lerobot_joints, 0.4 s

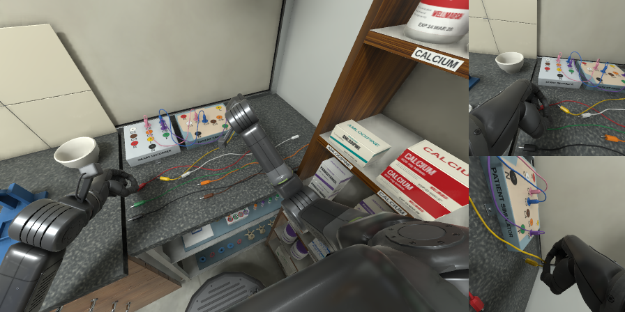R joints 34 13 -17 104 -16 -81 -21, 586 -283 121, 33 -68 -65, 94 33 13, 0, tips 18 39 106, 19 50 108, 7 45 62, -10 43 56, -22 41 51. L joints 18 34 -24 132 23 -78 81, 441 125 91, 26 -61 -75, -92 -39 -1, 0, tips 17 -39 106, 19 -51 107, 7 -44 68, -10 -41 61, -21 -40 55. Torso joints 341. Base. Camera 71 -29 531, 61 -25 -75, -37 -93 0
{"right_j1.pos": 33.8, "right_j2.pos": 13.5, "right_j3.pos": -17.3, "right_j4.pos": 104.1, "right_j5.pos": -16.0, "right_j6.pos": -80.7, "right_j7.pos": -20.8, "right_grip.pos": 0, "right_thumb_x.pos": 18.1, "right_thumb_y.pos": 39.4, "right_thumb_z.pos": 105.8, "right_index_x.pos": 19.4, "right_index_y.pos": 49.8, "right_index_z.pos": 107.5, "right_middle_x.pos": 6.8, "right_middle_y.pos": 44.8, "right_middle_z.pos": 62.5, "right_ring_x.pos": -9.8, "right_ring_y.pos": 43.3, "right_ring_z.pos": 55.7, "right_little_x.pos": -21.7, "right_little_y.pos": 41.5, "right_little_z.pos": 50.9, "left_j1.pos": 18.3, "left_j2.pos": 33.9, "left_j3.pos": -24.0, "left_j4.pos": 132.5, "left_j5.pos": 22.6, "left_j6.pos": -77.7, "left_j7.pos": 81.2, "left_grip.pos": 0, "left_thumb_x.pos": 17.4, "left_thumb_y.pos": -39.3, "left_thumb_z.pos": 105.7, "left_index_x.pos": 19.2, "left_index_y.pos": -51.1, "left_index_z.pos": 107.4, "left_middle_x.pos": 6.8, "left_middle_y.pos": -43.8, "left_middle_z.pos": 68.4, "left_ring_x.pos": -10.0, "left_ring_y.pos": -41.1, "left_ring_z.pos": 60.9, "left_little_x.pos": -21.4, "left_little_y.pos": -39.8, "left_little_z.pos": 55.3, "t1.pos": 341.0, "forward.pos": 0.0, "left.pos": 0.0, "turn_left.pos": 0.0}

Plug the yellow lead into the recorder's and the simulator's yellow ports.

{"right_j1.pos": 30.8, "right_j2.pos": 15.3, "right_j3.pos": -15.3, "right_j4.pos": 102.1, "right_j5.pos": -12.6, "right_j6.pos": -82.7, "right_j7.pos": -22.6, "right_grip.pos": 0, "right_thumb_x.pos": 18.5, "right_thumb_y.pos": 44.7, "right_thumb_z.pos": 103.1, "right_index_x.pos": 21.1, "right_index_y.pos": 43.9, "right_index_z.pos": 103.8, "right_middle_x.pos": 6.8, "right_middle_y.pos": 44.8, "right_middle_z.pos": 62.8, "right_ring_x.pos": -9.9, "right_ring_y.pos": 42.9, "right_ring_z.pos": 55.6, "right_little_x.pos": -20.9, "right_little_y.pos": 40.7, "right_little_z.pos": 51.7, "left_j1.pos": 18.2, "left_j2.pos": 33.9, "left_j3.pos": -24.1, "left_j4.pos": 132.4, "left_j5.pos": 22.5, "left_j6.pos": -77.6, "left_j7.pos": 81.2, "left_grip.pos": 0, "left_thumb_x.pos": 17.8, "left_thumb_y.pos": -40.8, "left_thumb_z.pos": 105.4, "left_index_x.pos": 19.5, "left_index_y.pos": -50.1, "left_index_z.pos": 106.6, "left_middle_x.pos": 6.7, "left_middle_y.pos": -43.8, "left_middle_z.pos": 68.8, "left_ring_x.pos": -10.1, "left_ring_y.pos": -41.3, "left_ring_z.pos": 60.6, "left_little_x.pos": -20.5, "left_little_y.pos": -39.8, "left_little_z.pos": 56.1, "t1.pos": 341.6, "forward.pos": 0.0, "left.pos": 0.0, "turn_left.pos": 0.0}
